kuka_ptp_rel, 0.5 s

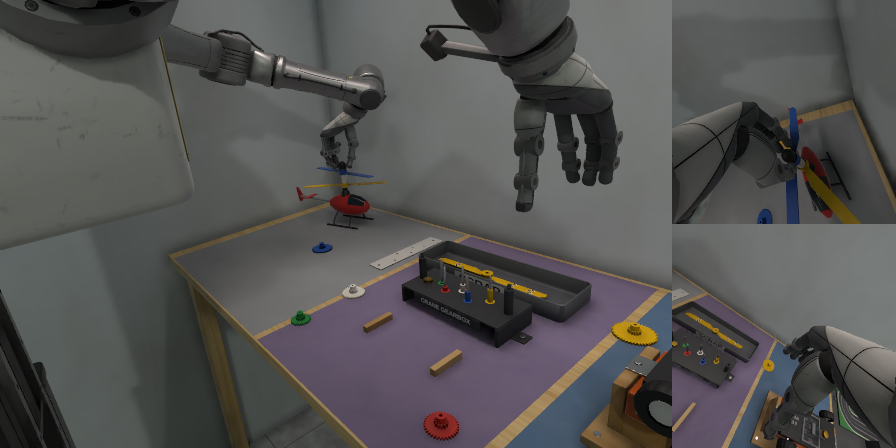R joints 57 72 -54 136 -129 82 -104, 482 -214 273, 0 0 -100, 100 0 0, 104, tips 9 -10 133, 25 112 135, 7 113 135, -11 113 131. L joints 65 55 -79 72 68 -102 148, 677 505 177, 0 0 -100, 45 -89 0, 25, tips 15 -30 134, 25 -72 135, 7 -71 135, -11 -44 71. Torso joints 813. Base. Camera 37 -474 424, 49 80 -34, 83 -55 -12

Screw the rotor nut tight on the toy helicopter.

R: PTP_REL {A1 0.02, A2 0.00, A3 0.01, A4 0.06, A5 0.00, A6 0.05, A7 0.04}
L: PTP_REL {A1 -0.07, A2 0.25, A3 0.04, A4 0.16, A5 -0.02, A6 0.06, A7 -0.09}
L: GRIP(12.4)
L: SET_thumb({thumb_x 1.1, thumb_y -5.7, thumb_z -0.3})
L: SET_index({index_x 0.0, index_y 8.0, index_z 0.7})
L: SET_middle({middle_x 0.0, middle_y 7.9, middle_z 0.5})
